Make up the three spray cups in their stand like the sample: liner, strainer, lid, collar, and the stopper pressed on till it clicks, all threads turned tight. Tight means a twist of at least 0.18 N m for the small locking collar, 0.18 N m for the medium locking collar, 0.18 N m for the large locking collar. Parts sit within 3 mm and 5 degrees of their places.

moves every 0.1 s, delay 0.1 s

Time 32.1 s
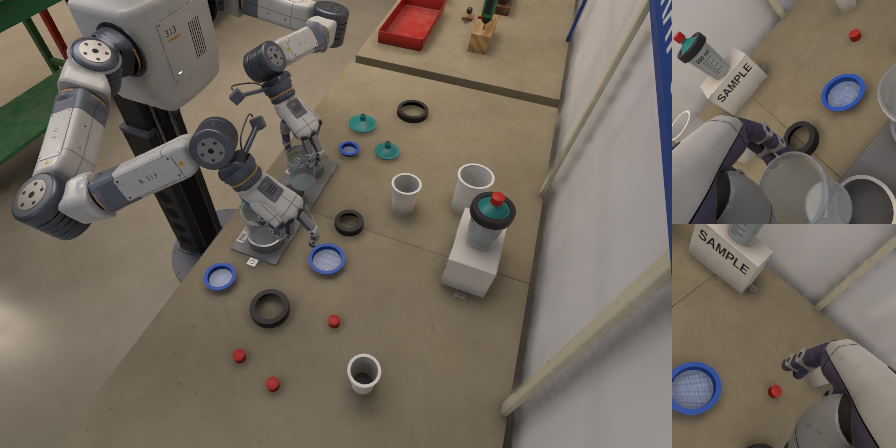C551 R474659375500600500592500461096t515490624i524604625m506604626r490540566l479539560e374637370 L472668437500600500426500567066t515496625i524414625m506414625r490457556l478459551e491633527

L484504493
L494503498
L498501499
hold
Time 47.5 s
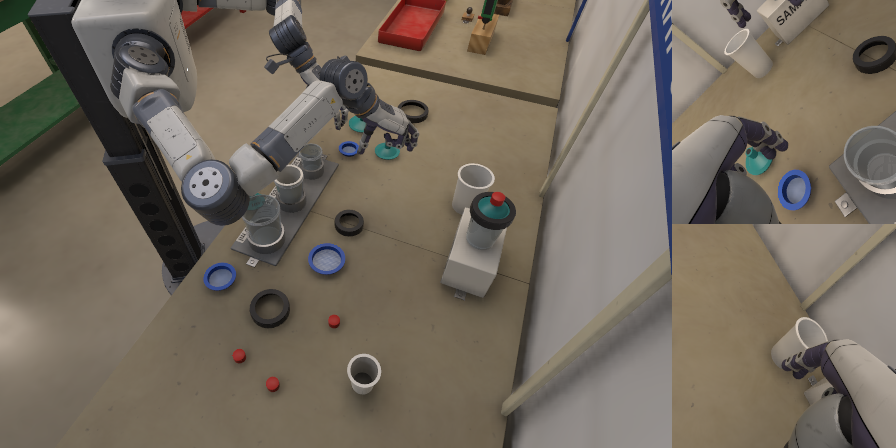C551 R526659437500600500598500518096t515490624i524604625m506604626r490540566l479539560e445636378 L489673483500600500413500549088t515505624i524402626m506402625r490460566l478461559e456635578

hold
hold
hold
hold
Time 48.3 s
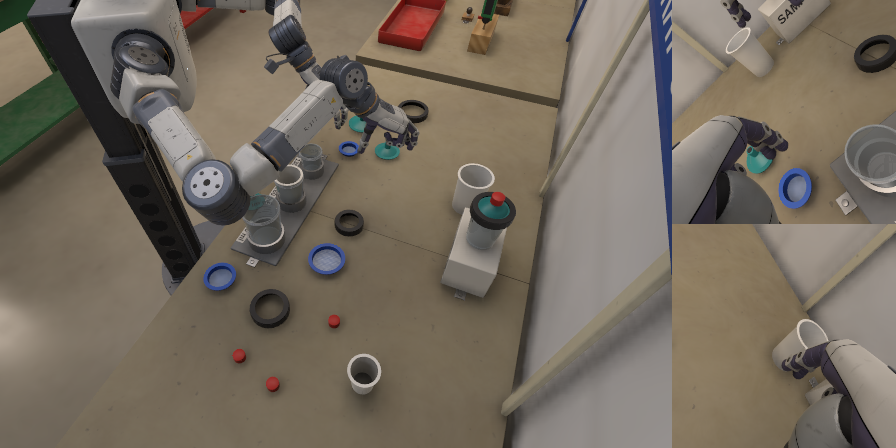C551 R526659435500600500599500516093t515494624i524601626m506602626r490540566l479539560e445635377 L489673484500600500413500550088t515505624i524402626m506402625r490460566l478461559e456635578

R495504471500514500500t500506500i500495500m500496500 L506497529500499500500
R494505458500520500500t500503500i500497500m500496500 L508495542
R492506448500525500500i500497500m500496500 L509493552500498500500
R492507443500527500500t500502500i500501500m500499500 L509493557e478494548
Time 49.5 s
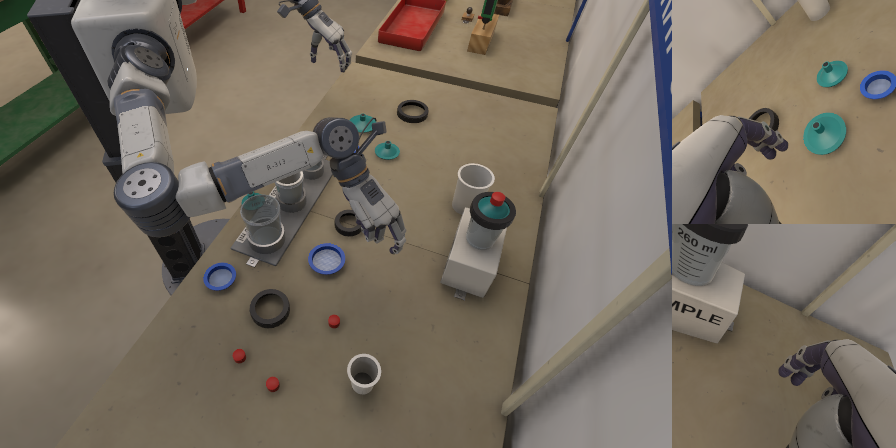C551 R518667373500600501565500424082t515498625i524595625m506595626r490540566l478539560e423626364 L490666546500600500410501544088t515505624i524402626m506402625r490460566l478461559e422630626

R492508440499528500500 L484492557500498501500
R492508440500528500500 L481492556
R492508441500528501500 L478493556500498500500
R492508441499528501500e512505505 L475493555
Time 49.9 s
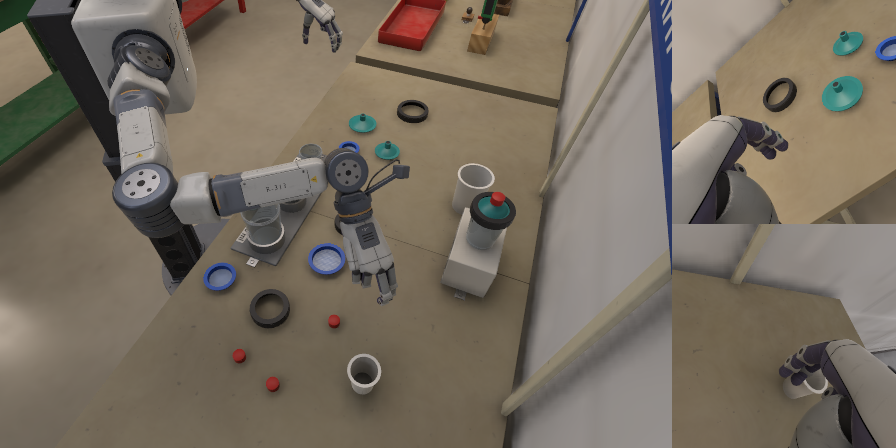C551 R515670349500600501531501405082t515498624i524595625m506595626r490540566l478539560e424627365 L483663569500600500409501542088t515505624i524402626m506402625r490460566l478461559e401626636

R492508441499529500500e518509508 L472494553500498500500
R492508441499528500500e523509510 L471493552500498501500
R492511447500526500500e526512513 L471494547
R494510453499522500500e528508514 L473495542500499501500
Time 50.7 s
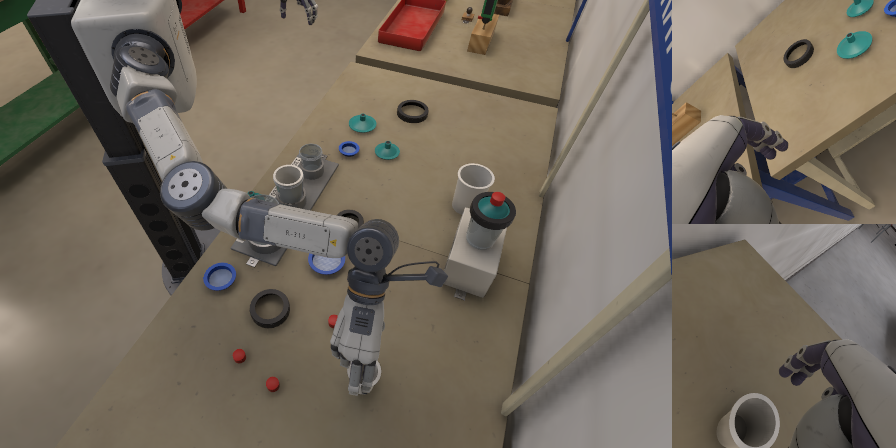C551 R511677317500600500478500403082t515498624i524595625m506595626r490540566l478539560e439632373 L464659598501600500408501539088t515505624i524402626m506402625r490460566l478461559e367619640

hold
hold
R500509501t500505500i500495500m500495500
R500518501
R500524501t500501500i500499500m500499500
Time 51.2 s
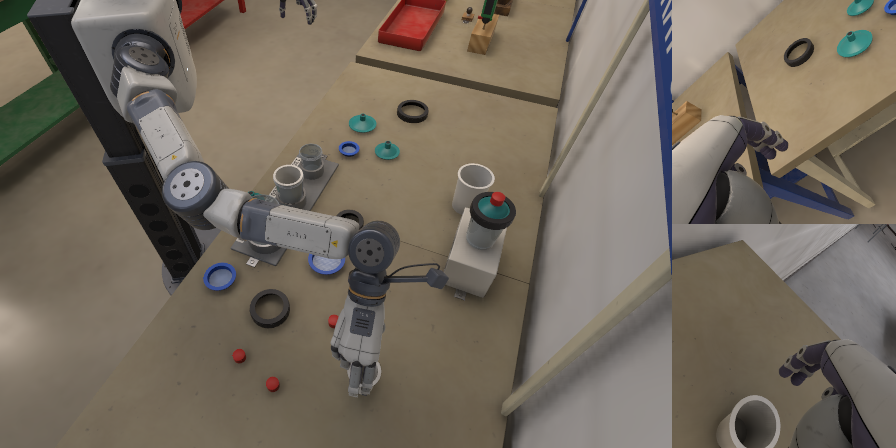C551 R511679317500600500478500403077t515501624i524592625m506593626r490540566l478539560e439633373 L464659598500600500408500539088t515505624i524402626m506402625r490460566l478461559e367619640

R500523500t500506500i500496500m500498499r500500499l500500499
R500518500t500501500i500499500m500499500
R500512500
R500506500l501500500
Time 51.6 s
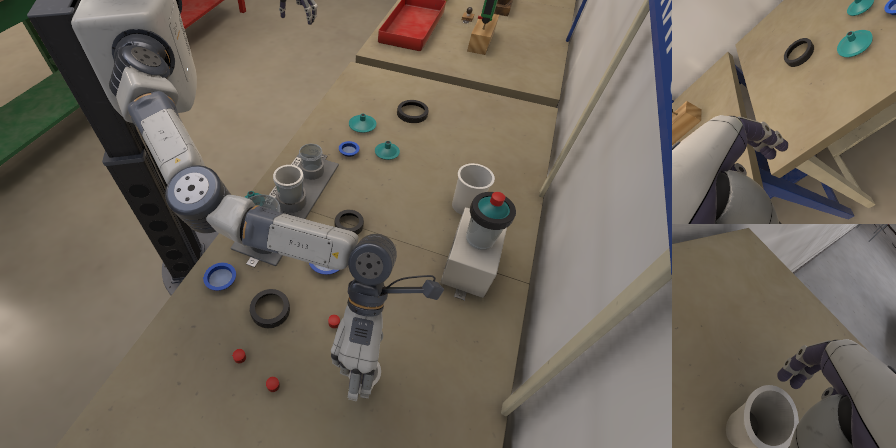C551 R511687317500600500478500403070t515505625i524589625m506590625r490540566l478539559e439636373 L464659598500600500408500539088t515505624i524402626m506402625r490460566l478461559e367619640

Ri500501500r500500501
hold
R500500500
hold
Rt500504500i500494500m500495500
hold
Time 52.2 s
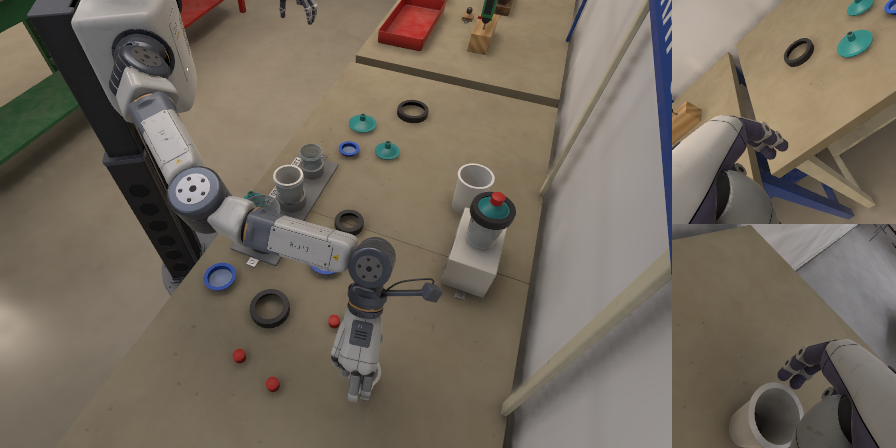C551 R511688317500600500478500403067t515505625i524587625m506588626r490540566l479539559e439636373 L464659598500600500408500539088t515505624i524402626m506402625r490460566l478461559e367619640

Rt500504500i500495500m500495500
Rt500504500i500495500m500495500
Rt500504500i500495500m500495500
Rt500504500i500495500m500495500
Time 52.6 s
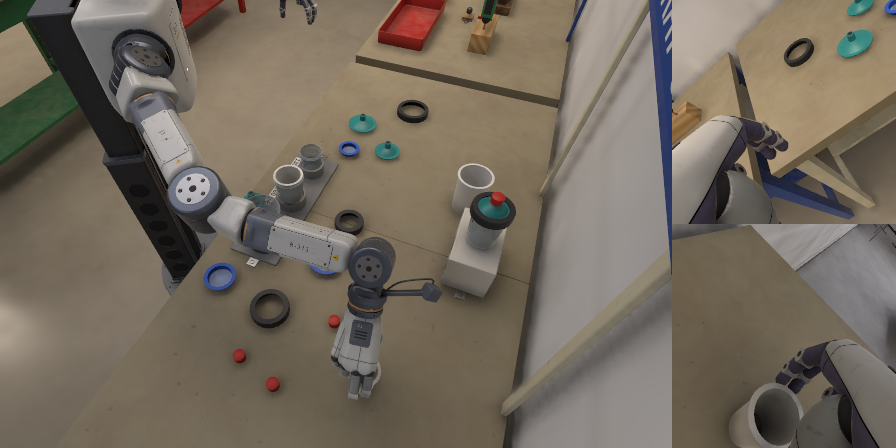C551 R511688317500600500478500403058t515509624i524582625m506582626r490540566l479539559e439636373 L464659598500600500408500539088t515505624i524402626m506402625r490460566l478461559e367619640

Rt500499500i500500501m500495500
Rt500501500i500499500m500499500
Rt500505500i500498500r500500498l500500499
Rt500506500r500500497l500500498
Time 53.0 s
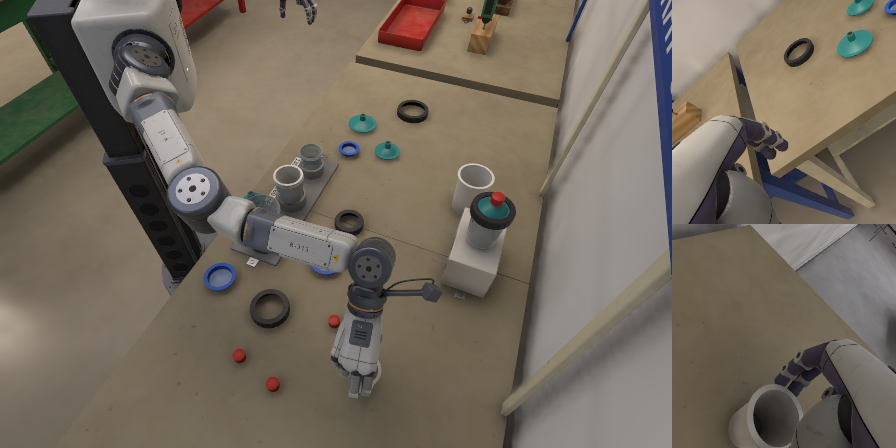C551 R511688317500600500478500403057t515508624i524581626m506581626r490540566l479539559e439636373 L464659598500600500408500539088t515505624i524402626m506402625r490460566l478461559e367619640

R500497501i500498500m500498499r500500497l500500497
R500491501i500497500m500497499r500500497
R499484505500496500500l500501498
R498479512500490500500r500501498
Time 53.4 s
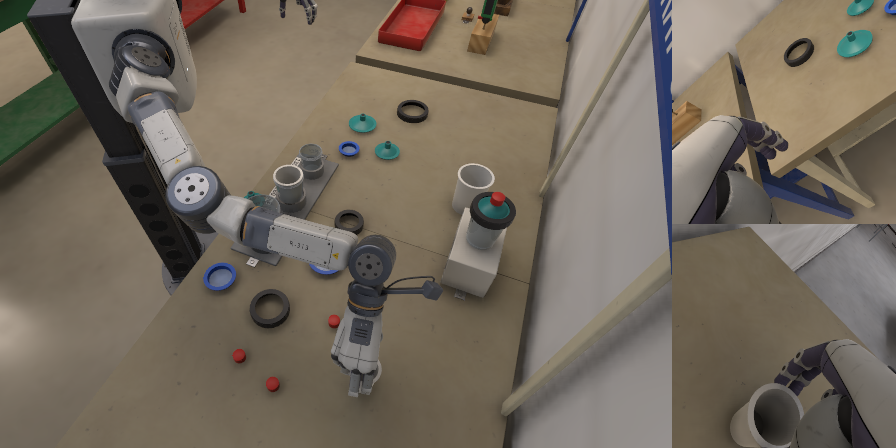C551 R511685318500600500479500402055t515510625i524580626m506580625r490540562l479539556e438635372 L464659598500600500408500539088t515505624i524402626m506402625r490460566l478461559e367619640

R495479522500483500500
R493482533500476500500
R491486541500471500500
R491490545501468500500
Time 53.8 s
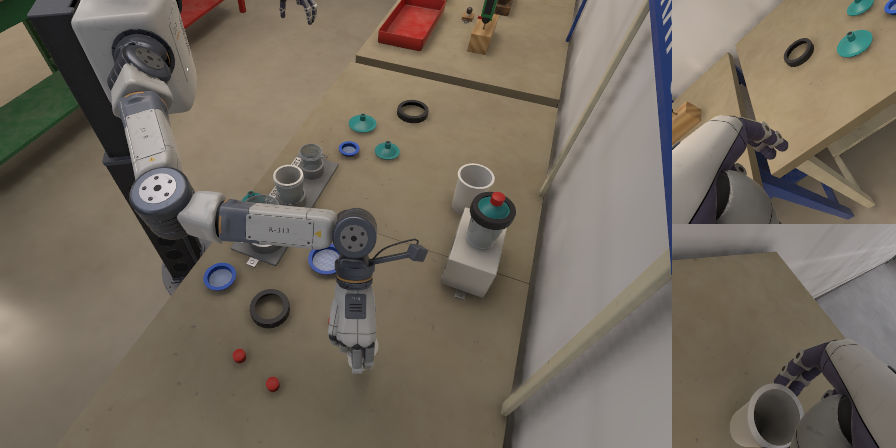C551 R508678329500600499509499400055t515510625i524580626m506580625r490541561l479540555e423627364 L464659598500600500408500539088t515505624i524402626m506402625r490460566l478461559e367619640

R491492546501467501500t500505500
R491493546501467501500
R491492547501467500500
R491492546501468500500t500504500i499497500m500497500e472473498
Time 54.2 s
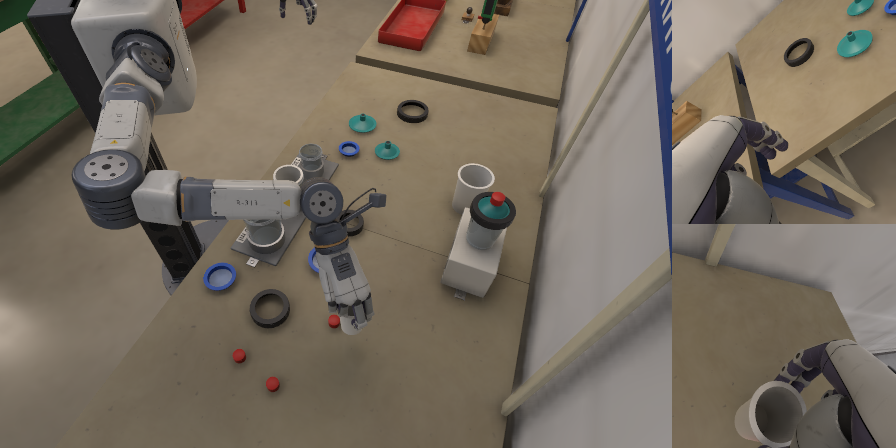C551 R505674347500600499551499414052t515512625i524579626m506579625r490541561l479540555e409613361 L464659598500600500408500539088t515505624i524402626m506402625r490460566l478461559e367619640

R492492545501468500500e477477500
R492492545501467500500i499496500e479480501
R492492545501467500500t501504500
R492491545501467500500
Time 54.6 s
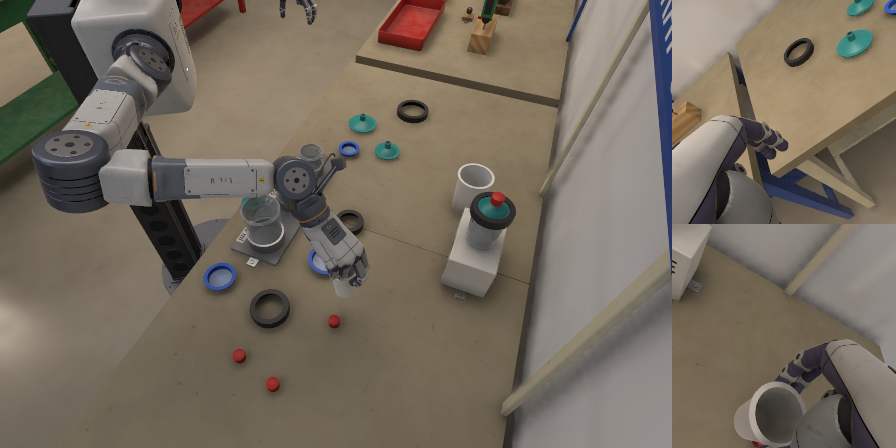C551 R500671368500600499586500449051t515512625i523578626m506577625r490541561l479540555e401604361 L464659598500600500408500539088t515505624i524402626m506402625r490460566l478461559e367619640

R492491545501467500500
R491492545501467500500
R492492545501468500500
R492491544501468500500
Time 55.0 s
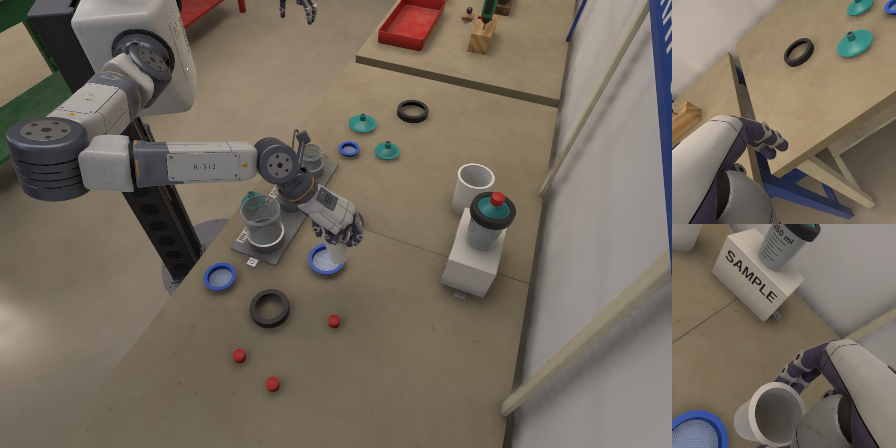C551 R497667386500600500600500492051t516512625i523578626m506577625r490541561l479540555e396600362 L464659598500600500408500539088t515505624i524402626m506402625r490460566l478461559e367619640

R492491544501467500500
R492491544501467500500t499505499i500498499
R492492546501467500500
R492492546500467500500
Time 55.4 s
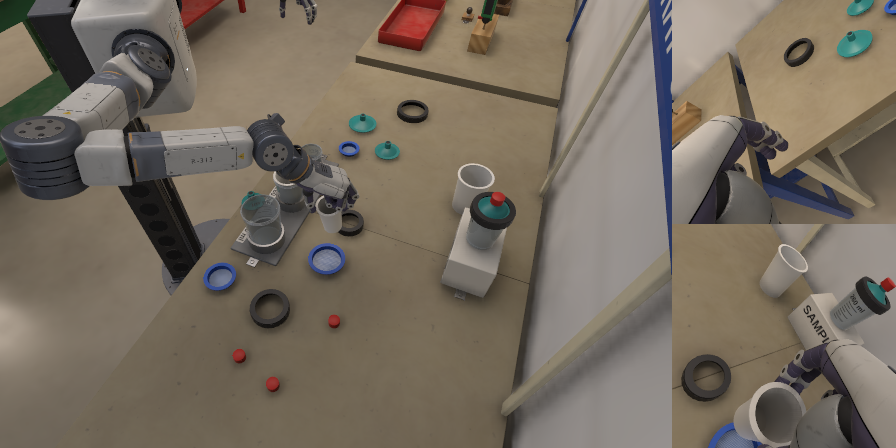C551 R493664401500600500595500531050t515512624i523578625m506577625r490541561l479540555e396601362 L464659598500600500408500539088t515505624i524402626m506402625r490460566l478461559e367619640

R492492545500468500500
R492491545501468500500
R492492545501467500500
R492492545500467500500
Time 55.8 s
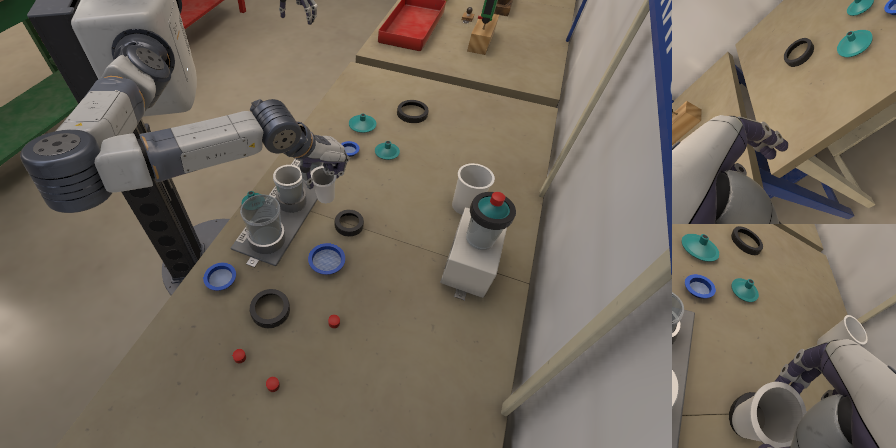C551 R490661419500600500573500569050t514513624i523578625m506577625r490541561l479540555e403608361 L464659598500600500408500539088t515505624i524402626m506402625r490460566l478461559e367619640

R492494545500467500500
R492495544500468500500
R492498544500468500500
R492499545501468501500t501503500
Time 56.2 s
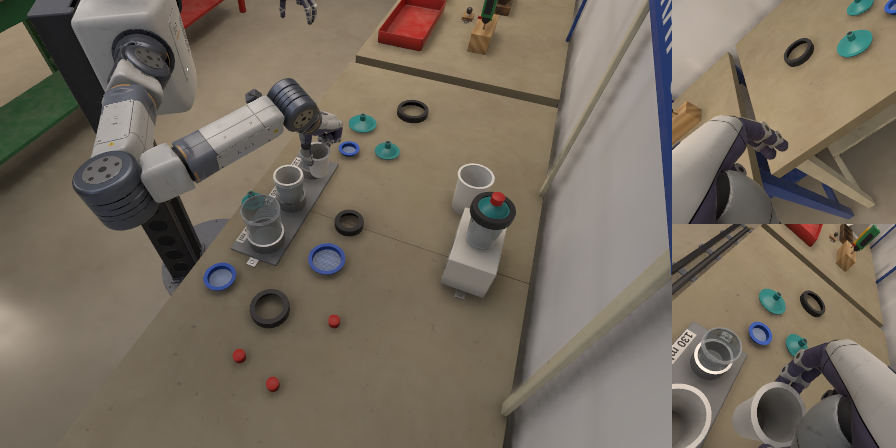C551 R486659437501600499535500594050t514513624i523578625m506577625r490541561l479540555e417620362 L464659598500600500408500539088t515505624i524402626m506402625r490460566l478461559e367619640

R491501546501468501500e548534518
R491503545500468500500e550530524
R492505542500470500500t501504500i500497500m500497500
R493508538500472500500
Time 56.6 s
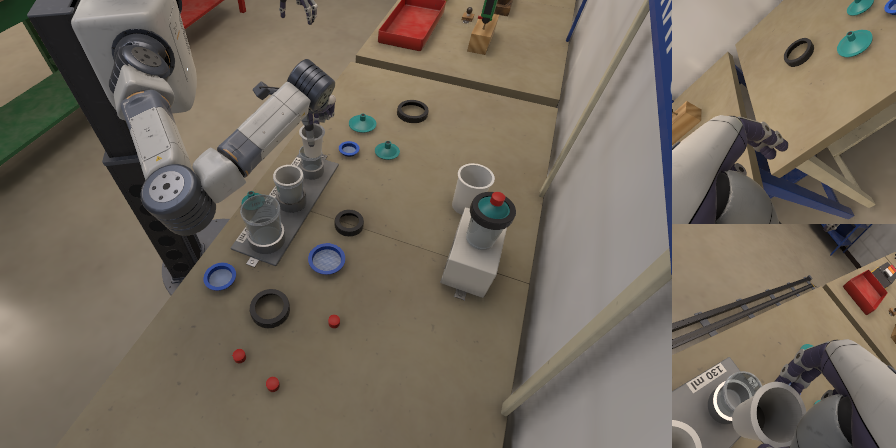C551 R482660454500600500492500600050t515513624i523578625m506577625r490541561l479540555e436633371 L464659598500600500408500539088t515505624i524402626m506402625r490460566l478461559e367620640

R494509529500479500500
R496509518500487500500
R498506509500494501500
hold
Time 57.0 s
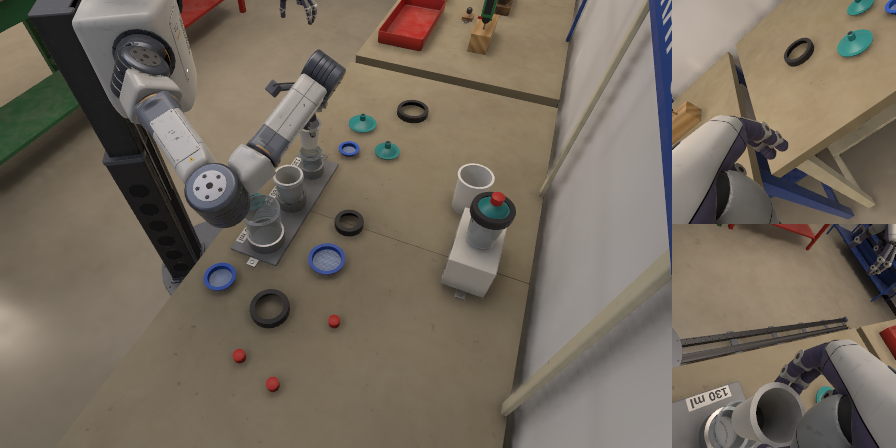C551 R480663463500600500471500596049t516512624i524577625m506576625r490541561l479540555e445639378 L464659598500600500408500539088t515505624i524402626m506402625r490460566l478461559e367620640

Rt499505500
hold
hold
R500502500497500497500
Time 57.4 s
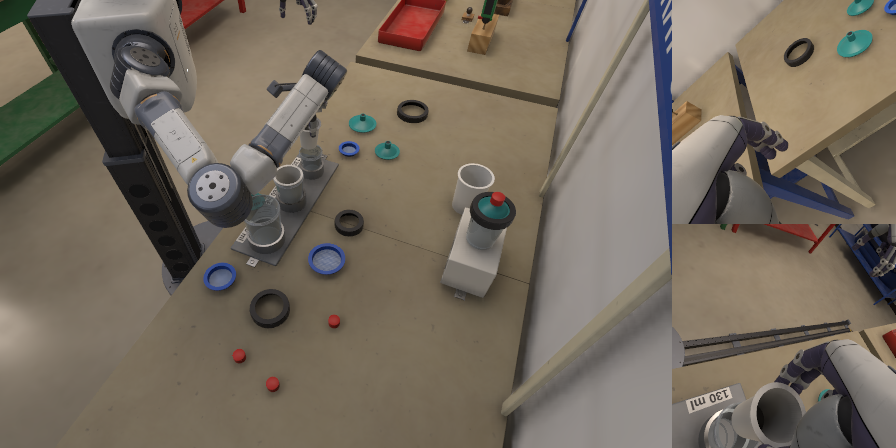C551 R480663463500600500471500596049t515513624i524577625m506576625r490541561l479540555e446639379 L464659598500600500408500539088t515505624i524402626m506402625r490460566l478461559e367620640

R501503500495500495500
R501505501496500496500
R501509501498500498500
R500521500
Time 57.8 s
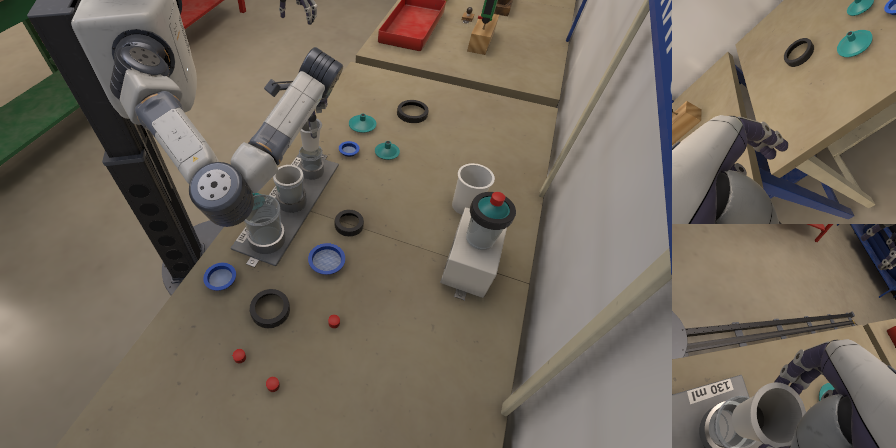C551 R481665463504600495471506595049t515513624i524577625m506576625r490541561l479540555e446639379 L464659598500600500408500539088t515505624i524402626m506402625r490460566l478461559e367620640

R499532500
R499534500
R499530501
R499521501
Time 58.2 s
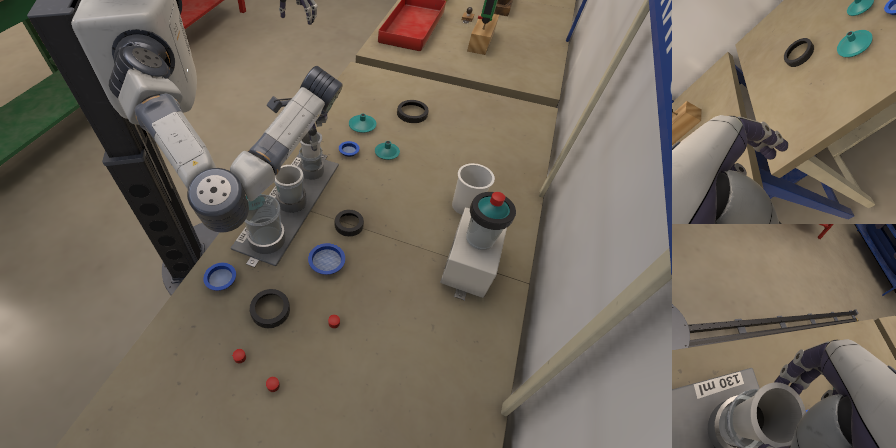C551 R481679463504600495471506595048t514513624i524577625m506576625r490541561l479540555e444643378 L464659598500600500408500539088t515505624i524402626m506402625r490460566l478461559e367620640

R499514501t501505500i500497500m500497499
R500508501
R500506500
hold
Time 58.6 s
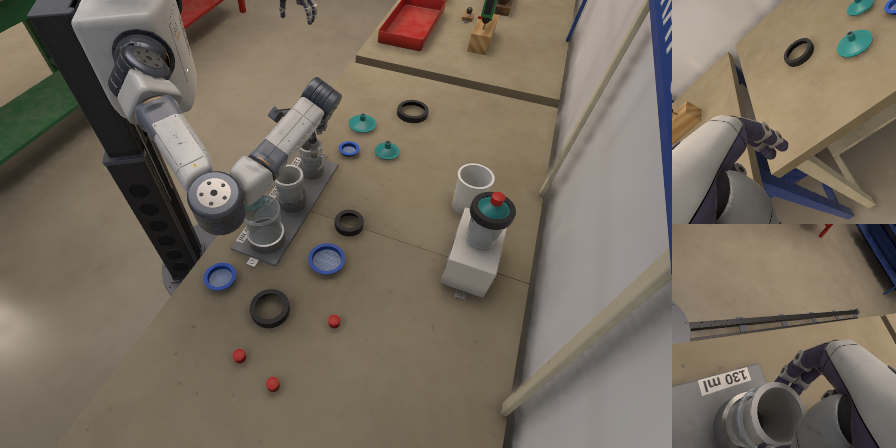C551 R481682464505600495471506595047t515514625i524576625m506575625r490541561l479540555e443644378 L464659598500600500408500539088t515505624i524402626m506402625r490460566l478461559e367620640

R500502500
hold
R500501500
hold
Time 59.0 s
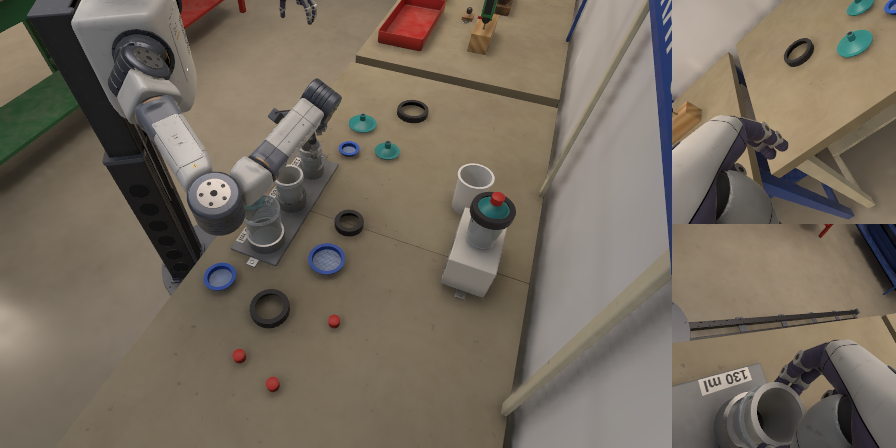C551 R480682464505600495471506595047t515514625i524576625m506575625r490541561l479540555e443644378 L464659598500600500408500539088t515505624i524402626m506402625r490460566l478461559e367620640

hold
R500502500t500503500i500499500m500499500
Rt500499500i500500501m500500501
R500503500t500498500i500502500m500502500
Rt500496500i500505500m500505500
R501505499t500490500i500513500m500513500r500500501l500500501
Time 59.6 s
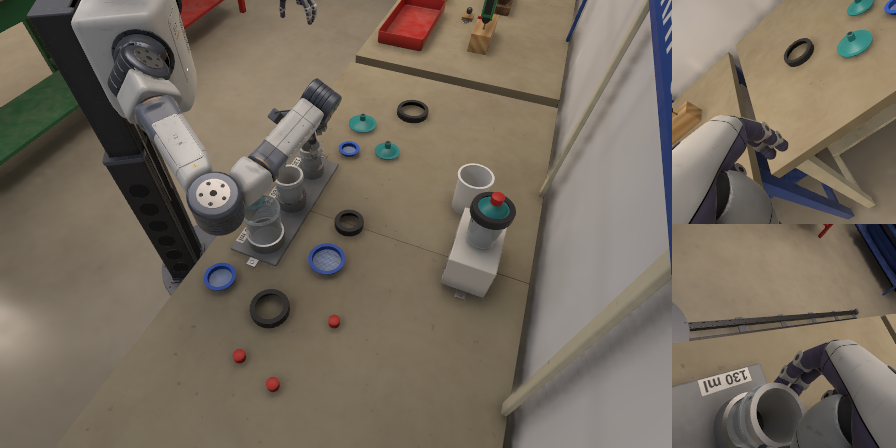C551 R480682464505600495471506595050t515512625i524577626m506576625r490541561l479540555e443644378 L464659598500600500408500539088t515505624i524402626m506402625r490460566l478461559e367620640

R501506499t500488500i500518499m500519500r500500502l500500502
R500506499t500493500i500517499m500518500r500499503
R500506500i500509499m500515501r500500502l500500502
Rt500501500i500499500m500515501r500500502
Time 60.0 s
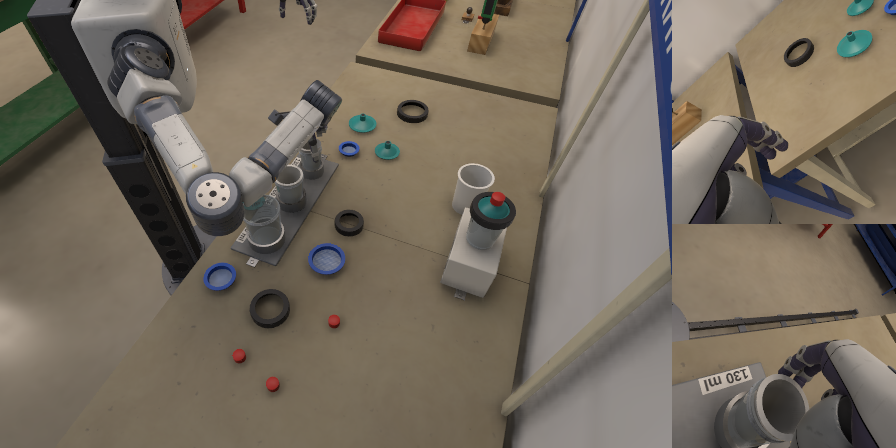C551 R481683463505600496471505596076t515501625i524597625m506587623r490540564l478540557e442644378 L464659598500600500408500539088t515505624i524402626m506402625r490460566l478461559e367620640

Ri500495501m501515502r500500502
Rm501516502l500499501
Ri500497500m500517501
Rm500518502
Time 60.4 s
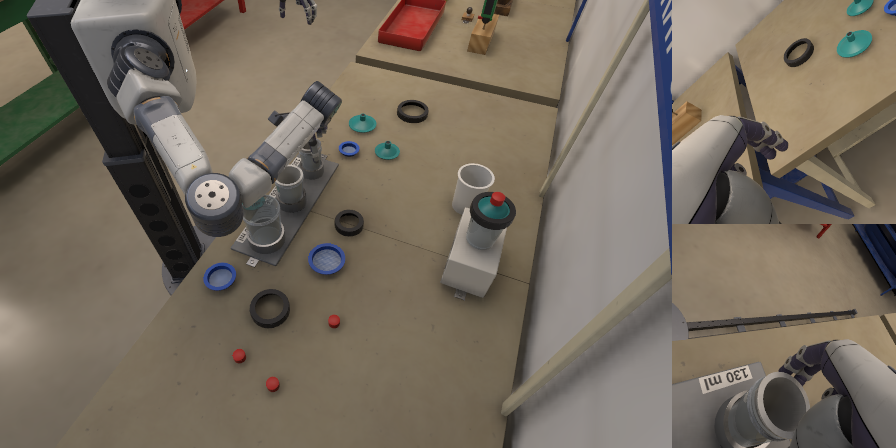C551 R481683463505600496471505596073t515502625i524593626m507587624r490540566l478540559e442644378 L464659598500600500408500539088t515505624i524402626m506402625r490460566l478461559e367620640

Rm500519502l501500501
Rm500520501
Rm500496500
Rm500488500
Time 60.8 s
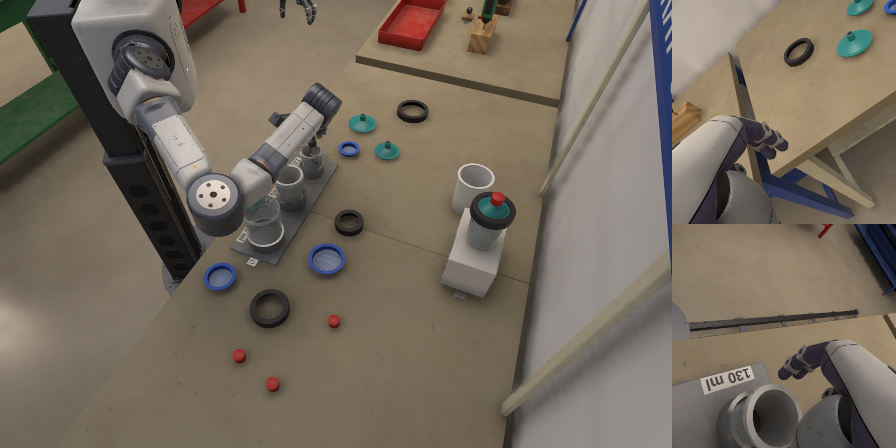C551 R481685464504600495471506595082t515502625i524591625m507606625r490540566l479539560e442645378 L464659598500600500408500539088t515505624i524402626m506402625r490460566l478461559e367620640

Rm500488500
hold
Rm500497500
R500499500t500493500i500507500m500505500
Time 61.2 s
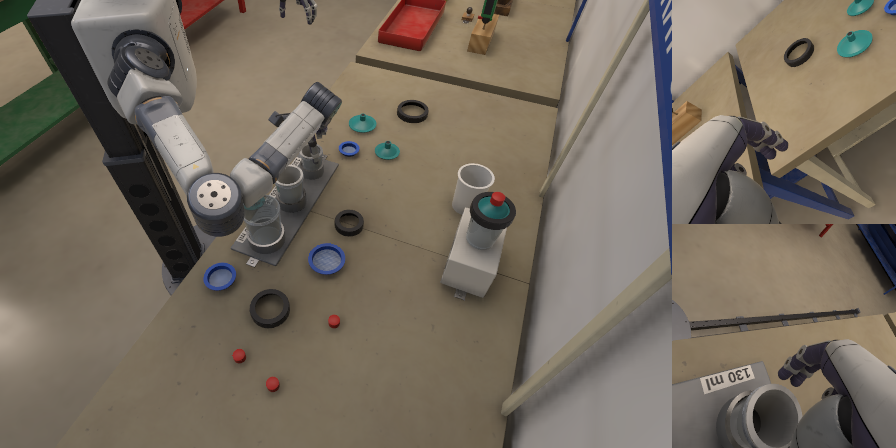C551 R480684464505600495471506595075t515502625i524591625m507593625r490540566l479539560e443645378 L464659598500600500408500539088t515505624i524402626m506402625r490460566l478461559e367620640

R501494499503501502500t500488499i500510501m500512500
R503488498505502504500
R512482495505506504500i500506499
R522479493502512502500
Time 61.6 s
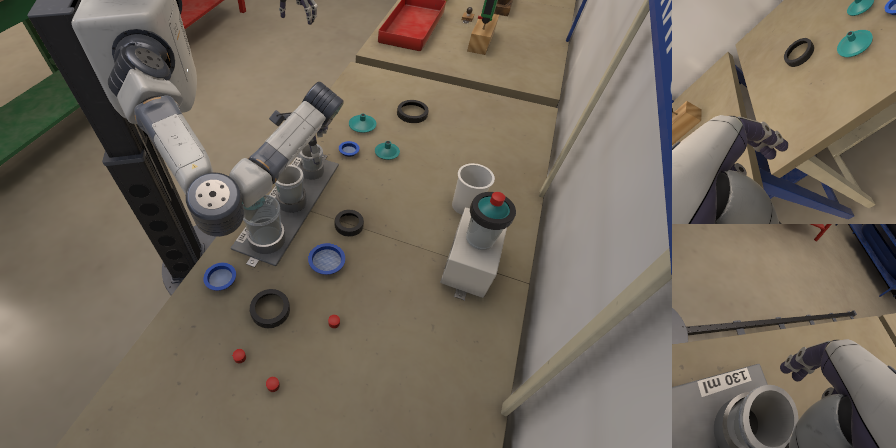C551 R481681463501600499473501596096t515490624i524602626m507604625r490540566l479539560e442644378 L464659598500600500408500539088t515505624i524402626m506402625r490460566l478461559e367620640

R535482489500521501500
R545487486500527500500
R552491483500530500500e503492500
R554493482500532500500
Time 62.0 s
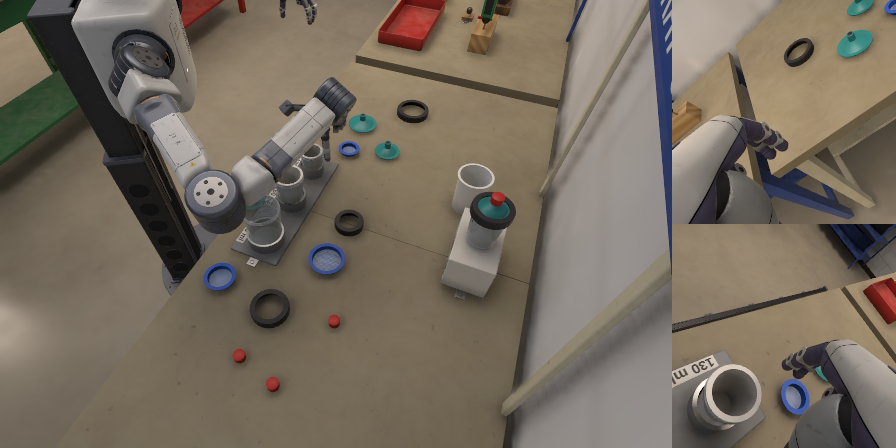C551 R496675459500600500502500600096t515490624i524604625m507604625r490540566l479539560e444641378 L464659598500600500408500539088t515505624i524402626m506402625r490460566l478461559e367619640

R555494482500532499500
R555494483500532499500
R555494483500532499500
R555494483499533500500
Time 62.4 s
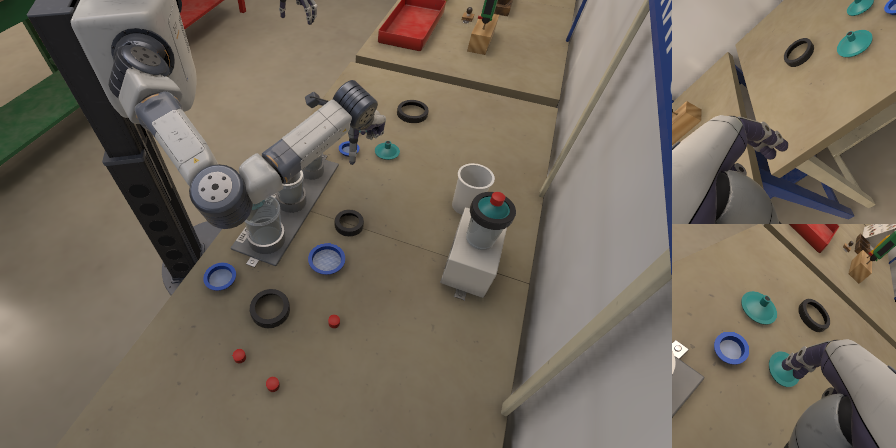C551 R521672451500600501549500587096t515490624i524604625m507604625r490540566l479539560e448640381 L464659598500600500408500539088t515505624i524402626m506402625r490460566l478461559e367619640

R555494483499533499500
R555494483500533499500
R556494483500533499500
R555494483499532499500
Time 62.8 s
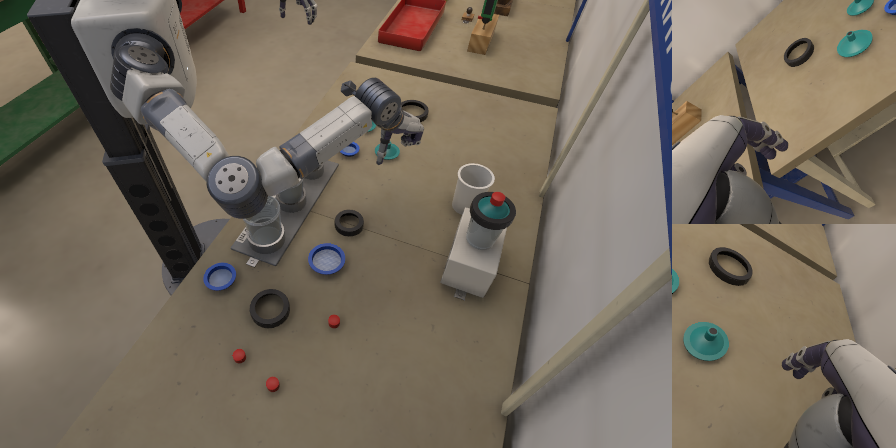C551 R540670446499600501579500561096t515490624i524604625m507604625r490540566l479539560e456640388 L464659598500600500408500539088t515505624i524402626m506402625r490460566l478461559e367619640

R555494483499532499500
R555494483499532499500e528489532
R556494483499533500500e531485540
R555494483499533500500e532482547
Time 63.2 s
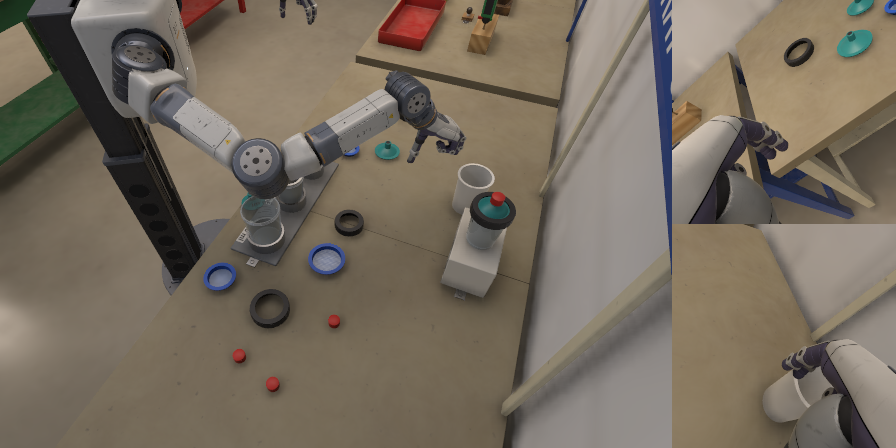C551 R564667438499600501599500516096t515490624i524604625m507604625r490540566l479539560e467636401 L464659598500600500408500539088t515505624i524402626m506402625r490460566l478461559e367619640

R551497485499530499500e530480551
R543499488499525499500
R530501491499518499500
R517502495499510499500
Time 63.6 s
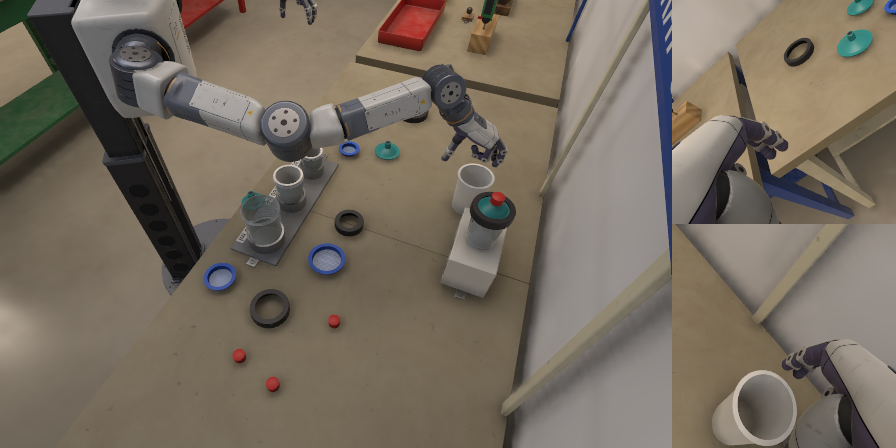C551 R582666433499600501598501482096t515490624i524604625m507604625r490540566l479539560e477628421 L464659598500600500408500539088t515505624i524402626m506402625r490460566l478461559e367619640

R507503497
R503501499499502499500
R500501500499501500500
hold
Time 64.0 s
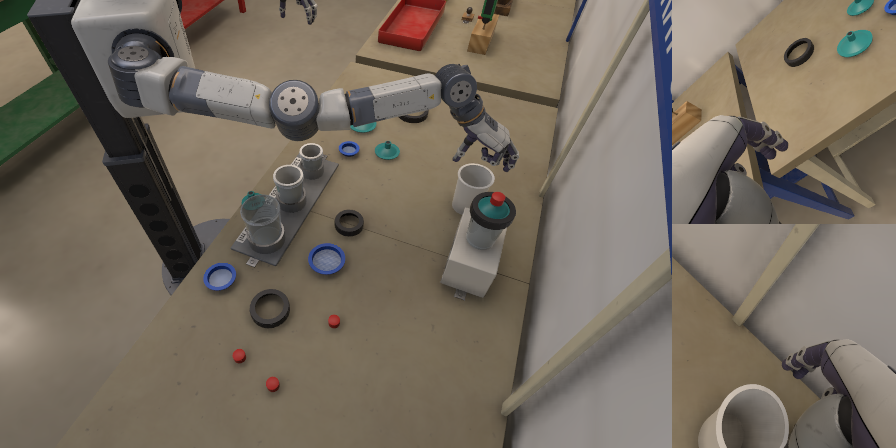C551 R583667432500600500597500477096t515490624i524604625m507604625r490540566l479539560e478627425 L464659598500600500408500539088t515505624i524402626m506402625r490460566l478461559e367619640

hold
R500509500i500499501m500499500
R499518500
R499524500
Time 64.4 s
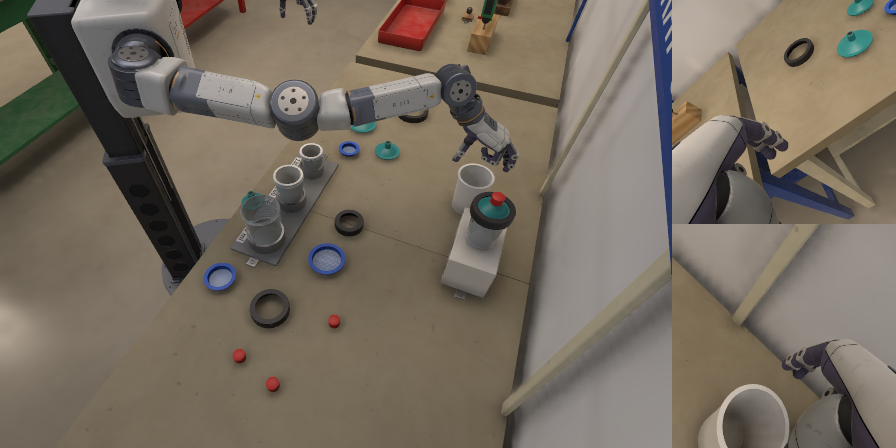C551 R583669433500600500597500477096t515490624i524605625m507604625r490540566l479539560e478628425 L464659598500600500408500539088t515505624i524402626m506402625r490460566l478461559e367619640

R500523500
R500518500
R500512501
R499506500
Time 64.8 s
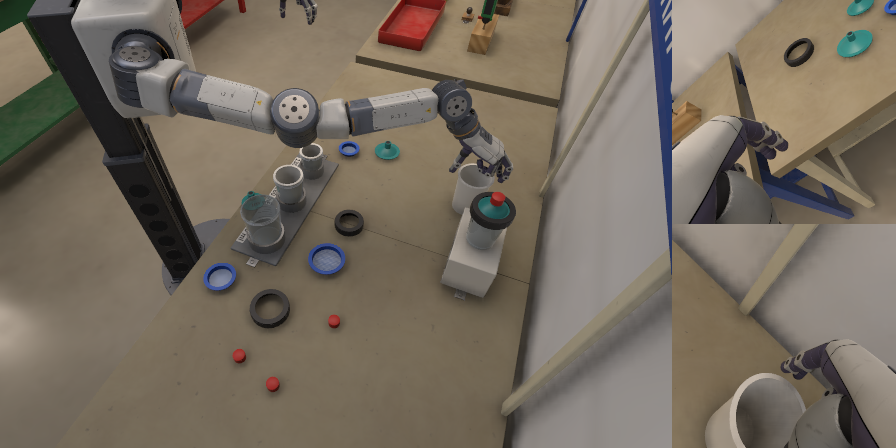C551 R583677433500600500597500477096t515490624i524601626m507604625r490540566l479539560e477632425 L464659598500600500408500539088t515505624i524402626m506402625r490460566l478461559e367619640

R499503500
hold
hold
hold
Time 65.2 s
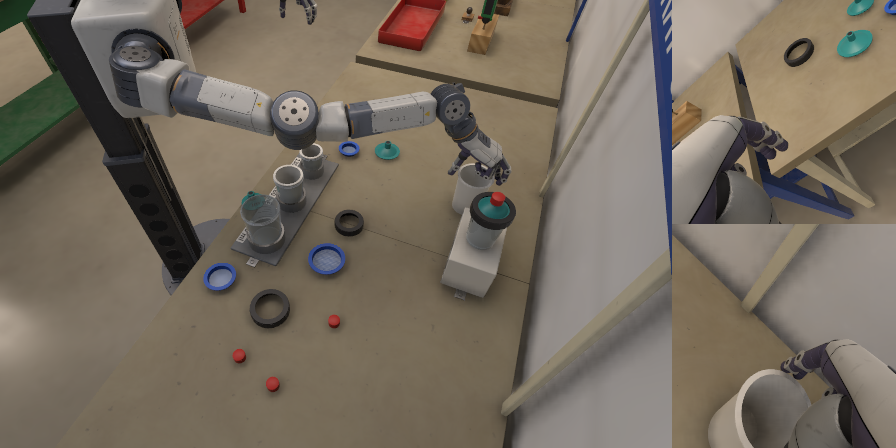C551 R583678433500600500597500477096t515490624i524601626m507604625r490540566l479539560e477632425 L464659598500600500408500539088t515505624i524402626m506402625r490460566l478461559e367619640

Rt500507501i500498500m500495500
R501499500i500498500
Rt500506500i500499499m500495500
Rt501500500i500505499m500495500
Rt500499500i500507498m500495500
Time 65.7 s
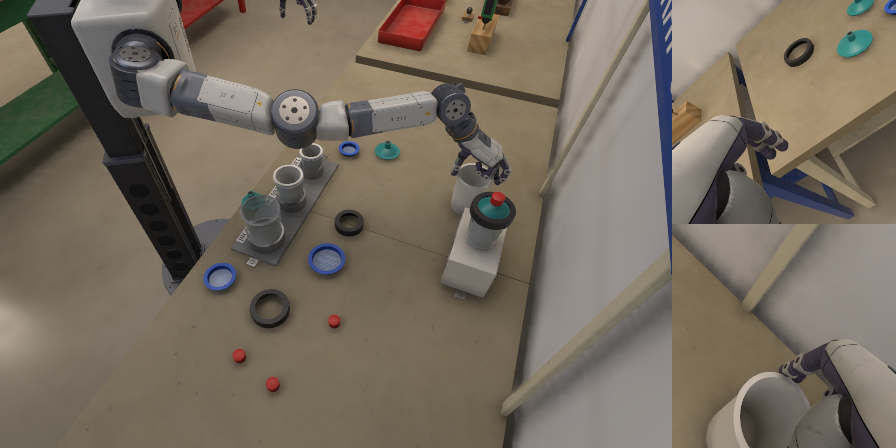C551 R583678433500600500597500477087t515496624i523597627m506597625r490540566l479539560e477632425 L464659598500600500408500539088t515505624i524402626m506402625r490460566l478461559e367619640

Rm500495500
Rm500495500
Rt500501500m499500500
Rt500507501i500501500m500499500r500500499l500500499
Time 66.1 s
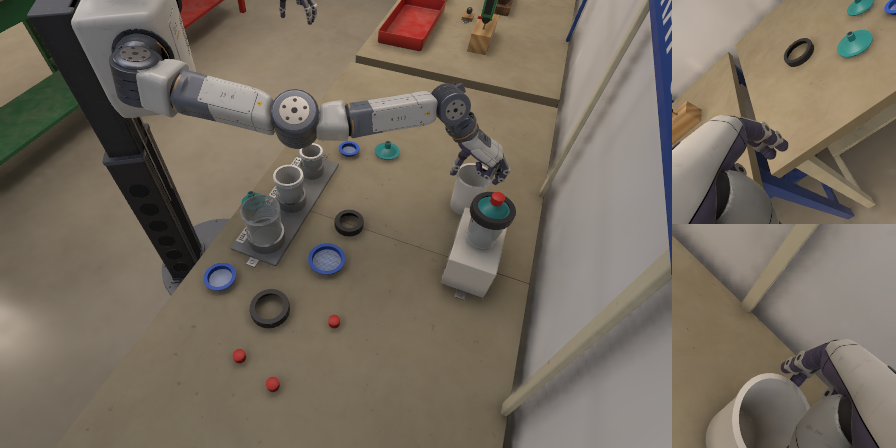C551 R583678433500600500597500477089t515494624i523601626m506593625r490540566l479539560e477632425 L464659598500600500408500539088t515505624i524402626m506402625r490460566l478461559e367619640

Rt500508501i500499500r500500497l500500497
Rm500497500
Rm500495500r500500497l500500497
Rm500494500r500500497
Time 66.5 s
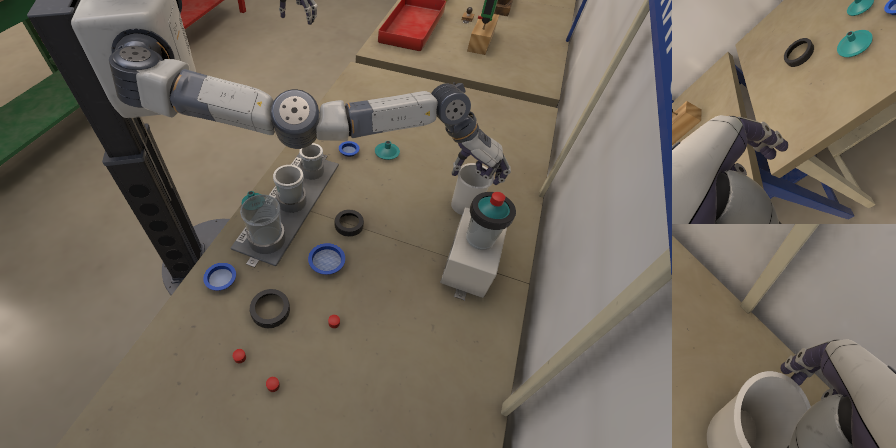C551 R583678433500600500597500477085t515498625i523600626m506595625r490540563l479539557e477632425 L464659598500600500408500539088t515505624i524402626m506402625r490460566l478461559e367619640

Ri500499501l500501498
Rr500501498l500501498
R500498499
R500490500
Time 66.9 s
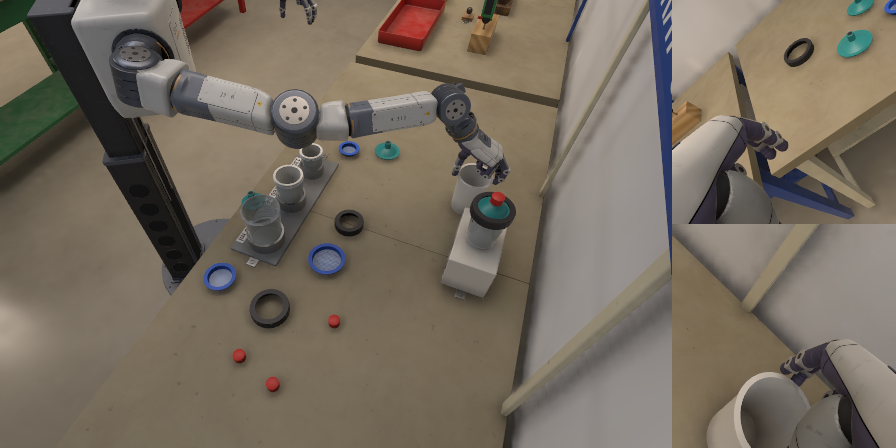C551 R583678433500600500597500477084t515498625i523599626m506593625r490541560l478540554e477632425 L464659598500600500408500539088t515505624i524402626m506402625r490460566l478461559e367619640

R500479500r499501499
R500464501
R500454500
R500448500
